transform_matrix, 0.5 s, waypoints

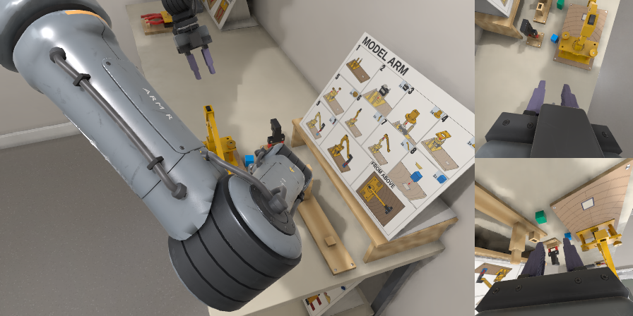R 388 -149 127, 22 56 -80, -93 36 0, 37. L 328 228 211, 21 -44 -87, -98 -14 -16, 34. Base. Camera 140 -680 793, 21 67 -71, 95 -30 1
right matrix: -0.284 -0.934 0.218 0.388 -0.747 0.358 0.559 -0.149 -0.600 -0.004 -0.800 0.127; gripper: 0.037
left matrix: 0.048 -0.977 0.206 0.328 -0.886 -0.137 -0.443 0.228 0.461 -0.161 -0.873 0.211; gripper: 0.034
base: 0.000 0.000 0.000

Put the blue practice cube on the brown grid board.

right matrix: -0.237 -0.957 0.168 0.393 -0.781 0.291 0.553 -0.034 -0.578 0.000 -0.816 0.087
left matrix: 0.117 -0.921 0.372 0.367 -0.961 -0.200 -0.191 0.342 0.250 -0.335 -0.908 0.177
